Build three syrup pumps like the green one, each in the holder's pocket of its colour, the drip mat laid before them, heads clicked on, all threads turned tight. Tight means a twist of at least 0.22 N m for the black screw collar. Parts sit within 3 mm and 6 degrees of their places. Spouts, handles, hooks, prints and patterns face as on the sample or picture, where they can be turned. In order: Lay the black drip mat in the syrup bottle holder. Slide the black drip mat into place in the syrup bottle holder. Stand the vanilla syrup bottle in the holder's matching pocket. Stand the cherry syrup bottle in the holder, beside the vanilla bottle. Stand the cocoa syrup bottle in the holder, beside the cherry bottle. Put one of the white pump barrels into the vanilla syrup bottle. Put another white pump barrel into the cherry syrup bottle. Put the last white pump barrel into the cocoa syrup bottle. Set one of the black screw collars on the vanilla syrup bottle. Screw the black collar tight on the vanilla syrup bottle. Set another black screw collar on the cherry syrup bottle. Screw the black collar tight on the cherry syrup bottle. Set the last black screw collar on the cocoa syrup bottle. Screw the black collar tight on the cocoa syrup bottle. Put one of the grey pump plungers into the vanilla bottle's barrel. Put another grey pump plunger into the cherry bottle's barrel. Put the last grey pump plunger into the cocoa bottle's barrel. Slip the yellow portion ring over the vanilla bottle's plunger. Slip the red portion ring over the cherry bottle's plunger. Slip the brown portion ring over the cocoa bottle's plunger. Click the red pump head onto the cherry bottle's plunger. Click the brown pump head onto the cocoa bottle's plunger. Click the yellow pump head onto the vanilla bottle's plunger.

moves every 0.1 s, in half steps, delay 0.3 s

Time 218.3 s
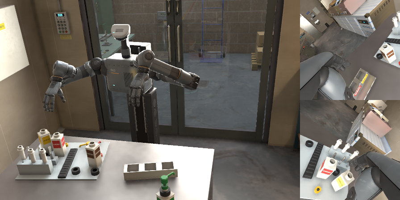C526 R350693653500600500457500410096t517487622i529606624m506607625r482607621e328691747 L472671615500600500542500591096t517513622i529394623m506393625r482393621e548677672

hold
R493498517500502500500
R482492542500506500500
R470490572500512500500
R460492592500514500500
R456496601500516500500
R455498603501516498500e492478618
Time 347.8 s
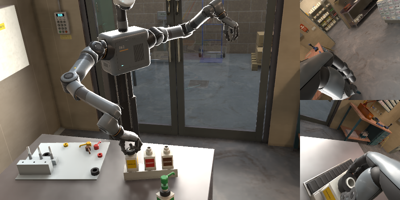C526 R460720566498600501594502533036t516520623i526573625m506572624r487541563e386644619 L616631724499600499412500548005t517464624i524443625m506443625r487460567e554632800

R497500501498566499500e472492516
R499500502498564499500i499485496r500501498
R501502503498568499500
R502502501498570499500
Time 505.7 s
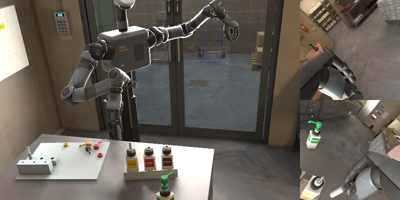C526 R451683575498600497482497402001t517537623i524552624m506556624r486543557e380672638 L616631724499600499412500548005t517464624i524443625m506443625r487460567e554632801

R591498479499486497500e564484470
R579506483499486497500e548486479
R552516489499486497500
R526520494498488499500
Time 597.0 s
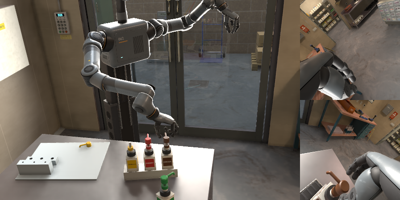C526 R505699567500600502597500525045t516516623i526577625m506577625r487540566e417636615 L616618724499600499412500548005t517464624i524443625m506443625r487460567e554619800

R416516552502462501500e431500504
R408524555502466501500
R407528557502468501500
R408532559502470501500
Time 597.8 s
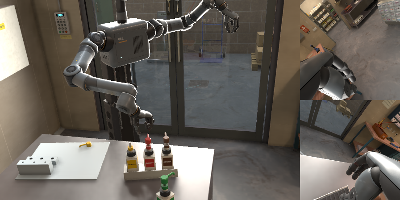C526 R475703586499600501572500569045t516516623i526577625m506577625r487540566e393636618 L616618724499600499412500548005t517464624i524443625m506443625r487460567e554619800

R408540555502476501500
R410538556502476501500
R412540556502474501500
R412540555502474501500
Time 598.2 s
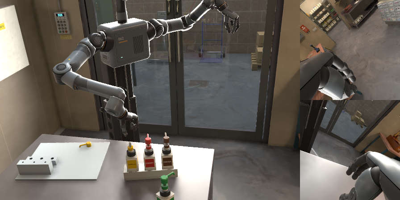C526 R455711598499600501557500582045t516516623i526577625m506577625r487540566e378634623 L616618724499600499412500548005t517464624i524443625m506443625r487460567e554619800

R410542554500476500500e462474523
R410542554500476500500
R412542555500474500500
R412544555499472502500
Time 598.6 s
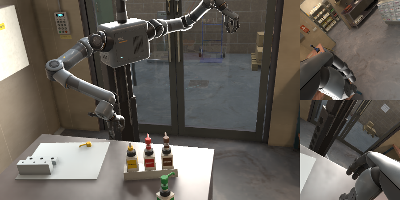C526 R436719610499600501540499592045t516516623i526577625m506577625r487540566e367631630 L616618724499600499412500548005t517464624i524443625m506443625r487460567e554619801

R412544555499472502500
R412544555502470501500
R413544553502466501500
R419542549500464500500
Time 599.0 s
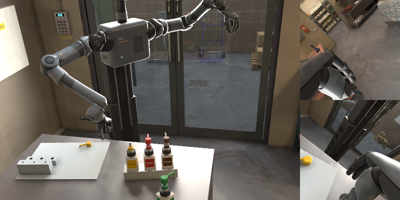C526 R417728621499600501522500598045t516516623i526577625m506577625r487540566e360625635 L616618724499600499412500548005t517464624i524443625m506443625r487460567e554619801

R430538544500464500500
R444532535500466500500
R462524523500468500500
R479514515500474500500
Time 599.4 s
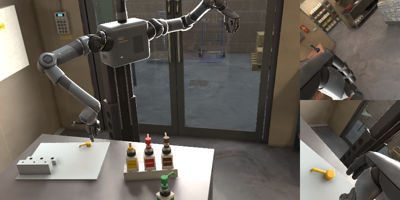C526 R398738633499600501497499600045t516516623i526577625m506577625r487540566e356624639 L616618724499600499412500548005t517464624i524443625m506443625r487460567e554619801

R491506505499482502500
R497504503499490502500
R500502500
R500500500500498500500
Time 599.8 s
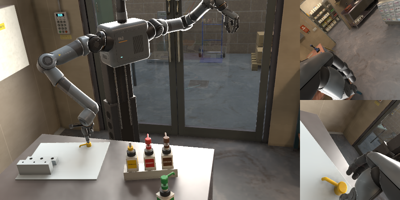C526 R389743639499600501474499596045t516516623i526577625m506577625r487540566e354625641 L616618724499600499412500548005t517464624i524443625m506443625r487460567e554619801

hold
hold
R500520500
R502538501498500499500
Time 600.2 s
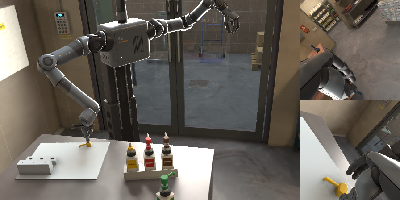C526 R389743639498600501469499595045t516516623i526577625m506577625r487540566e354626641 L616618724499600499412500548005t517464624i524443625m506443625r487460567e554619801

R502540501
R500530500
R500516500
hold
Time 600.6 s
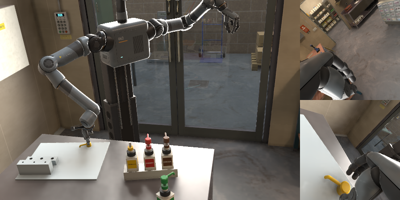C526 R389747639499600500469499595045t516516623i526577625m506577625r487540566e355629641 L616618724499600499412500548005t517464624i524443625m506443625r487460567e554619801

hold
R499500502t500503500i500497500m500496500
Rt500505500i500495500m500494500
hold
Rt500504500i500495500m500494500
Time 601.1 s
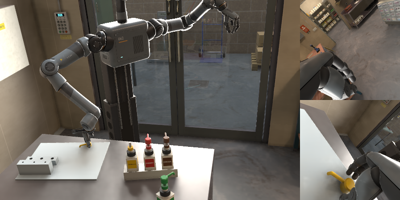C526 R389751639499600500469500595045t516516623i526577625m506577625r487540566e356633641 L616618724499600499412500548005t517464624i524443625m506443625r487460567e554619801

Rt500504500i500495500m500494500
Rt500504500i500495500m500494500
Rt500504500i500495500m500494499
Rt500504500i500495500m500494500
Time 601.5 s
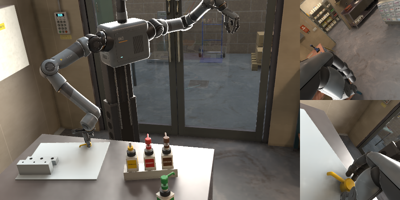C526 R389752639499600500469500595034t516521623i526572625m506571625r487540566e356633641 L616618724499600499412500548005t517464624i524443625m506443625r487460567e554619801

Rt500499500i500495500m500499500
Ri499495500
Rt501507499i500498499m500496498
Rt502517496i500495498m500492497r500500498
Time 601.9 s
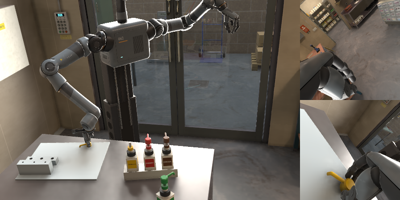C526 R389752639499600500469500595025t517524624i525566625m506565625r487540566e356633641 L616618724499600499412500548005t517464624i524443625m506443625r487460567e554619801

Rt502521495i500494498m500491497r500500497
Rt502518496m500491497
R500498500i499492498r500500497
R501488498500504500500t501517496i499491497m500490496r500500497
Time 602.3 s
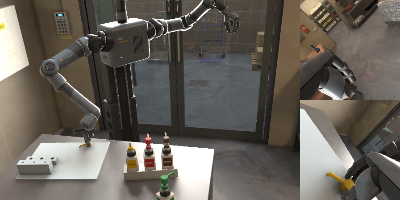C526 R389752639499600500469500595023t517524624i525564625m506564625r487540566e356633641 L616618724499600499412500548005t517464624i524443625m506443625r487460567e554619801

R502478496500510500500
R508476492500520500500t502518495m500489496r500500497
R514480488500530500500t502519495
R523480477500536500500r500501497
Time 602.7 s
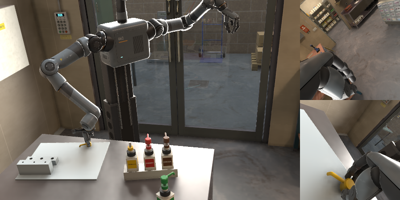C526 R389751639499600500470500595022t517525624i525564625m506564625r487540562e356632641 L616618724499600499412500548005t517464624i524443625m506443625r487460567e554619801

R531476467502538501500t502520494
R541468459500540500500i499491497m500489495r500501498
R548464453500538500500t502521494r500501499e508484486
R553460446500538500500i499490497r500501499
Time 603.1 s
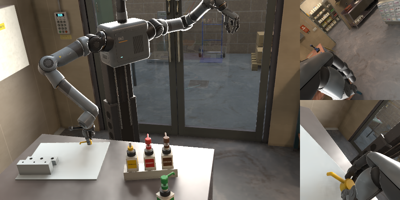C526 R392746636498600500489500599022t516525624i525564624m506564625r487540559e355628641 L616618724499600499412500548005t517464624i524443625m506443625r487460567e554619801

R559456440501538498500t502522494m500488495r500501499
R564454435501538498500r500501499
R567452433500538500500t503523493
R569450429500538500500
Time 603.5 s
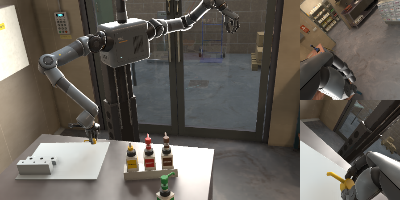C526 R402738626498600500518500598022t516525623i525564624m506564625r487542557e357625638 L616618724499600499412500548005t517464624i524443625m506443625r487460567e554619801

R571450428500538500500i499489497
R571452428500536500500m500487495
R571450428500536500500e528504475
R571450428500538500500
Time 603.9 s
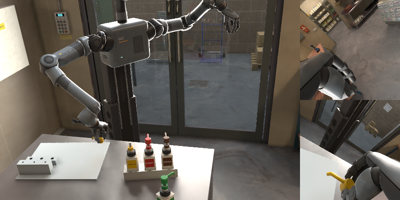C526 R416728612499600501546500589022t516526623i525564624m506563625r486543556e360626635 L616618724499600499412500548005t517464624i524443625m506443625r487460567e554619801

R571450428500538500500
R569452429498538499500
R567454433498538499500
R563458437498538499500
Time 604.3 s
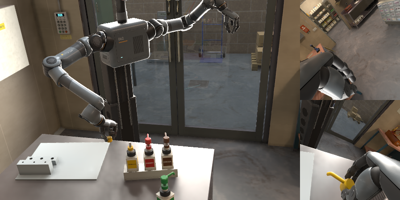C526 R432717596498600501569500573021t517526623i525563625m506563625r486543556e365627630 L616618724499600499412500548005t517464624i524443625m506443625r487460567e554619801

R559460440498538499500
R554466444500538500500e527496483
R547470450500538500500
R541474459498538499500
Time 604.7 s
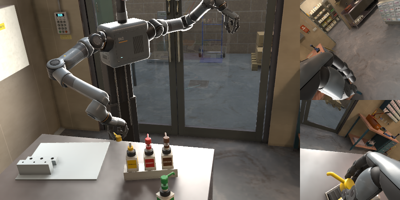C526 R446708581499600501586500550021t517526623i525563625m506563625r486543556e372629626 L616618724499600499412500548005t517464624i524443625m506443625r487460567e554619801

R531480467498538499500
R523486477498534499500
R512494486498530499500
R507498494500524500500
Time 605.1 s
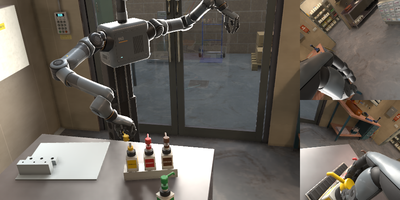C526 R457701570499600502597501524021t517526623i525563625m506563625r486543556e377629622 L616618724499600499412500548005t517464624i524443625m506443625r487460567e554619801

R503500497500516500500
hold
hold
hold
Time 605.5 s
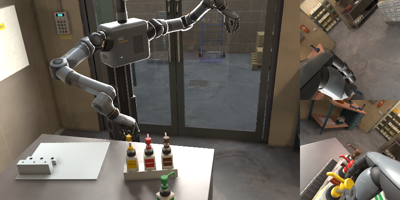C526 R461699567499600501600501501021t517526623i525563625m506563625r486543556e376627622 L616618724499600499412500548005t517464624i524443625m506443625r487460567e554619801

R499510502496502498500
R498520504494506498500
R498520504
R500514500
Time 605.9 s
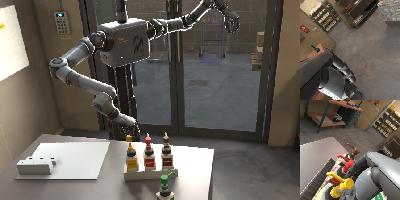C526 R461699566499600501600501498021t517526623i525563625m506563625r486543556e376627623 L616618724499600499412500548005t517464624i524443625m506443625r487460567e554619801

R500518500
R500520500
R502514501
R499506502
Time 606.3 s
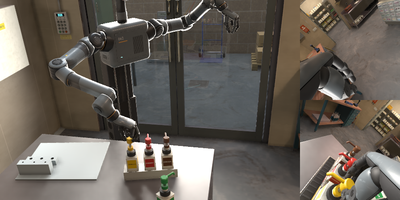C526 R461703567500600499600500496021t517526623i525563625m506563625r486543556e375628623 L616618724499600499412500548005t517464624i524443625m506443625r487460567e554619801

hold
hold
R498516499t503528490i499487495m500485493
R498526499t505542481i498479491m500478488r500500501
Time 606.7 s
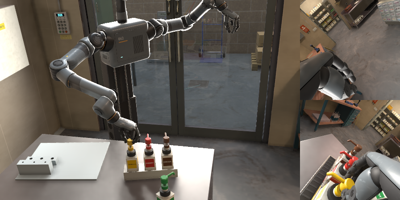C526 R461705567501600498600499496021t517526623i525563625m506563625r486543556e376629623 L616618724499600499412500548005t517464624i524443625m506443625r487460567e554619801

R497532501t506545478i498478490m500477487
R497538503t506545477m500477488
R497538501m500478489
Rr500500499
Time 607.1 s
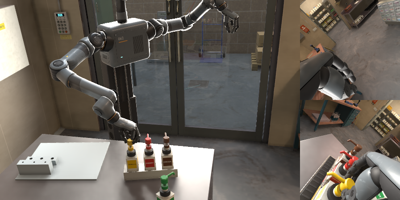C526 R461705567501600498600499496020t516526623i525563624m506563624r486543556e376630623 L616618724499600499412500548005t517464624i524443625m506443625r487460567e554619801

hold
R496536500
R496538500
R496540500
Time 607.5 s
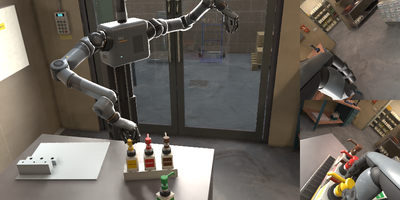C526 R461706567501600497600499495020t516526623i525562624m506563624r486543557e376631623 L616618725499600499412500548005t517464624i524443625m506443625r487460567e554619801

R497544501
hold
R496544500
hold
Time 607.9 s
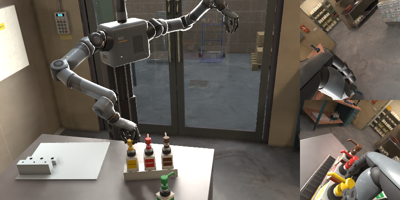C526 R461706567501600497600499495020t515526623i525562624m506563624r486543556e376631623 L616618725499600499412500548005t517464624i524443625m506443625r487460567e554619801

hold
R496526500e501498498
R496510500
R498496499
R498486499
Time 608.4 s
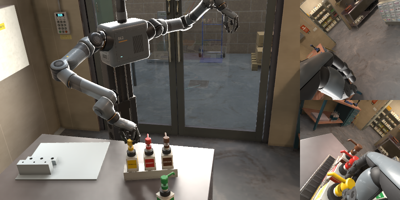C526 R461706567501600497600499495020t515526622i525562623m506563624r486543556e376631623 L616618725499600499412500548005t517464624i524443625m506443625r487460567e554619801

R499484502
hold
hold
hold
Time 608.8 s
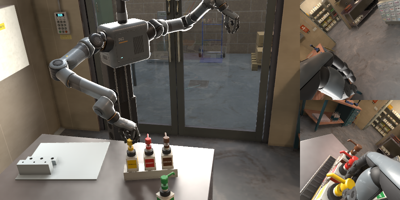C526 R461704566500600499600500496020t515526623i525562624m506563624r486543556e375628623 L616618723499600500412499548005t517464624i524443625m506443625r487460567e554619801

hold
hold
R499502497
R499500497
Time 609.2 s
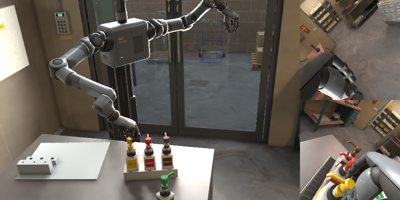C526 R461703567500600499600500496020t514526623i525562624m506563624r486543556e375628623 L616618724499600499412500548005t517464624i524443625m506443625r487460567e554619801

hold
hold
hold
hold
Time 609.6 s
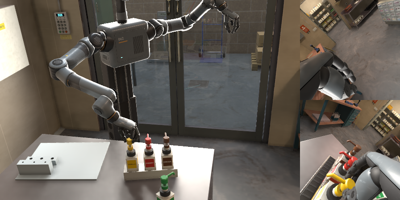C526 R461704566500600499600500496020t514526623i525562624m506563624r486543556e375628623 L616618724499600499412500548005t517464624i524443625m506443625r487460567e554619800

R499506502500504500500
R500510504500508500500
R500510504500508500500
R501508503500506500500
R499506502500504500500
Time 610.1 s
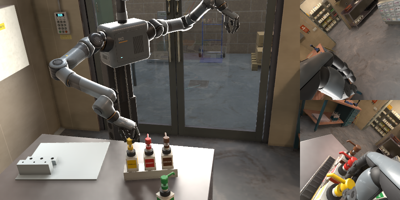C526 R461704566500600499600500495020t514526623i525562624m506563625r486543556e375628623 L616618724499600499412500548005t517464624i524443625m506443625r487460567e554619800

Rt509545478m500477487
hold
hold
R500504500t504525492i499489496m500488495
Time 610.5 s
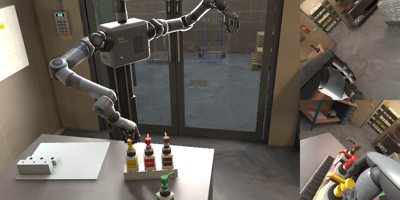C526 R461705567500600499599499490020t514526623i525562624m506563625r486543556e375628624 L616618724499600499412500548005t517464624i524443625m506443625r487460567e554619800

R500506500t499500500i500499500m500500501
Rt499499500i500501500m500501500
R500500500t500499500i500501500m500502500
R500476500t500500499i500502500m500502500
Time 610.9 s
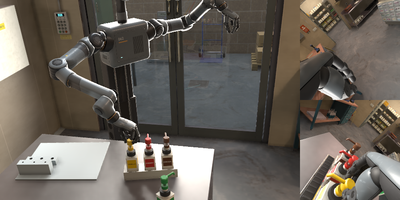C526 R461706567500600499599499490021t515526623i525562624m506563624r486543556e375628624 L616618724499600499412500548005t517464624i524443625m506443625r487460567e554619800

R499446502t500499500i500503500m500503500
R497416507t501494500i501510500m500510500r500499504
R492402520t502489501i501515501m500514500r500499505
R484408543t502486501i502518501m500517500r500500506
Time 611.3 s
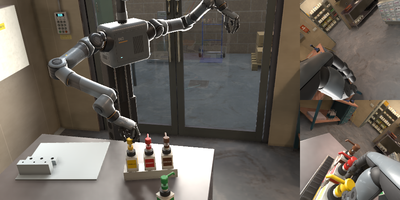C526 R461702567500600499599499490026t514523623i525565624m506566625r486543556e374627624 L616618724499600499412500548005t517464624i524443625m506443625r487460567e554619800

R477424562i501512500r500499506
R473450571t501495500m500506500
R473472569r500498504
R477488555r500499502
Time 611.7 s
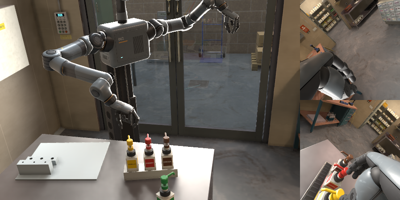C526 R459683573501600498599499490054t516511624i527582625m506582625r487542562e368616626 L616618724499600499412500548005t517464624i524443625m506443625r487460567e554619800

R485496537
R494500519
hold
hold
